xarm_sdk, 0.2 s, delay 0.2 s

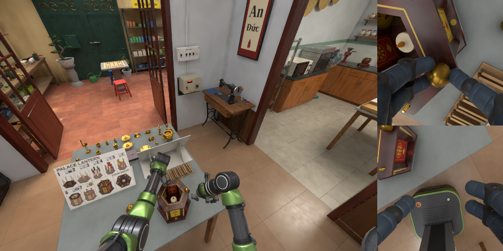R 463 -128 1096, 17 -2 -99, -9 -100 0, 53, tips 0 -36 145, 12 35 146, -12 34 146. L 647 89 984, -17 -13 -98, 76 61 -22, 16, tips 0 17 145, 12 -14 147, -12 -17 147. Base. Head -6 38. Camera 121 -10 1841, 78 -9 -62, -11 -99 0
right.set_servo_cartesian([463.3, -128.4, 1096.4, 179.8, -9.7, -5.2])
right.set_gripper_position(357)
right.move_thumb(0.0, -35.6, 145.2)
right.move_index(11.5, 34.6, 146.5)
right.move_middle(-11.5, 34.4, 146.3)
left.set_servo_cartesian([647.0, 89.4, 984.5, -167.5, -0.2, 128.7])
left.set_gripper_position(105)
left.move_thumb(0.0, 17.2, 145.1)
left.move_index(11.5, -14.5, 146.5)
left.move_middle(-11.5, -16.5, 147.0)
base.move(0.0, 0.0, 0.0)
head.move(-6.3, 37.8)

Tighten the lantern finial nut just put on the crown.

right.set_servo_cartesian([463.0, -128.5, 1096.4, 179.7, -9.8, -5.2])
right.set_gripper_position(360)
right.move_index(11.5, 34.9, 146.5)
right.move_middle(-11.5, 34.7, 146.3)
left.set_servo_cartesian([648.5, 88.8, 984.5, -168.0, -0.1, 87.0])
left.set_gripper_position(6)
left.move_thumb(0.0, 2.6, 139.6)
left.move_index(11.5, -5.4, 143.1)
left.move_middle(-11.5, -3.9, 142.6)
base.move(-0.1, 0.0, 0.0)
